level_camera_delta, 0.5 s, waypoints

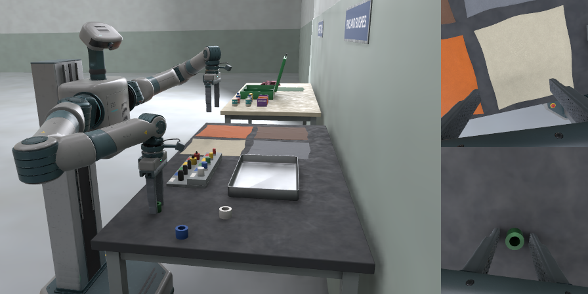R -209 515 1135, 0 100 -1, -17 -1 -99, 55. L -42 344 1912, 0 100 0, -26 0 -96, 128. Base. Camera 534, 0 28 96, 100 1 0

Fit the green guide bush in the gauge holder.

R500501500500500500464 L500500500 B500500500
